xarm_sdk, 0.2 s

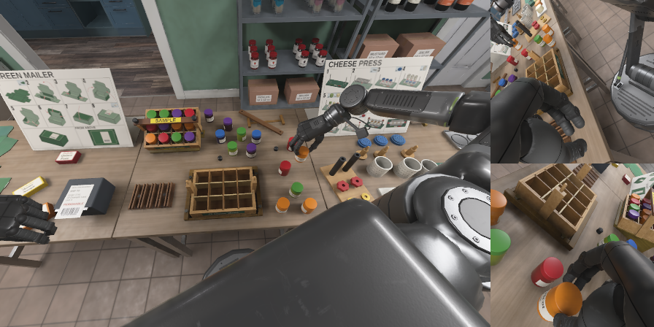R 326 -410 930, 1 2 -100, 32 95 3, 34, tips 15 21 124, 24 70 126, 6 70 125, -9 40 59, -21 40 54. L 332 318 1048, 0 0 -100, 33 94 0, 10, tips 15 -34 125, 24 -60 125, 6 -59 125, -10 -40 66, -21 -39 59. Base. Head -27 56. Camera 53 -34 1459, 50 -25 -83, -45 -89 0
right.set_servo_cartesian([326.5, -410.4, 929.9, 178.5, 0.3, 161.3])
right.set_gripper_position(305)
right.move_thumb(15.1, 20.8, 124.4)
right.move_index(23.7, 70.5, 125.5)
right.move_middle(5.9, 70.0, 125.1)
right.move_ring(-9.3, 39.7, 59.0)
right.move_little(-21.1, 39.9, 53.6)
left.set_servo_cartesian([332.3, 318.3, 1048.4, -179.8, 0.0, 160.5])
left.set_gripper_position(92)
left.move_thumb(15.0, -33.8, 124.6)
left.move_index(24.0, -59.5, 125.0)
left.move_middle(6.1, -59.0, 125.3)
left.move_ring(-9.9, -40.4, 65.9)
left.move_little(-21.5, -39.2, 59.4)
base.move(0.0, 0.0, 0.0)
head.move(-27.0, 56.0)

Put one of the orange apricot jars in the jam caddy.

right.set_servo_cartesian([344.9, -358.6, 943.3, 178.5, 0.2, 161.4])
right.set_gripper_position(169)
right.move_thumb(16.1, 37.9, 120.4)
right.move_index(22.7, 60.8, 123.6)
right.move_middle(6.4, 63.2, 123.1)
right.move_ring(-10.3, 40.7, 57.8)
right.move_little(-21.0, 40.7, 52.3)
left.set_servo_cartesian([332.5, 318.9, 1048.1, -179.8, 0.0, 160.5])
left.set_gripper_position(91)
left.move_thumb(15.0, -34.7, 124.5)
left.move_middle(6.1, -58.9, 125.3)
left.move_little(-21.3, -39.2, 59.3)
base.move(0.1, 0.0, 0.0)
